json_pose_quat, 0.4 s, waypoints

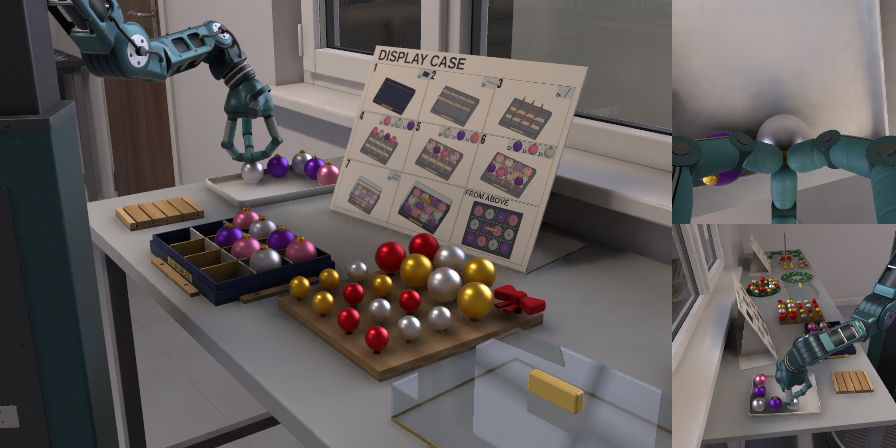R 470 -296 48, 0 0 -100, 33 94 0, 5, tips 0 -11 136, 10 6 136, -9 5 137. Base. Camera -1078 -404 449, 94 -3 -33, -4 -100 -3
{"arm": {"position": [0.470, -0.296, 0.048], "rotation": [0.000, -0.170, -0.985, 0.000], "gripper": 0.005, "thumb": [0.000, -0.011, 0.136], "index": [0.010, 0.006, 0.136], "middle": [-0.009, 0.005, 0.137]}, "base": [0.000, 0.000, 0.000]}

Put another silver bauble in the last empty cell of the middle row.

{"arm": {"position": [0.460, -0.295, 0.088], "rotation": [-0.001, -0.167, -0.986, 0.001], "gripper": 0.000, "thumb": [0.000, -0.007, 0.134], "index": [0.005, 0.003, 0.132], "middle": [-0.005, 0.002, 0.132]}}
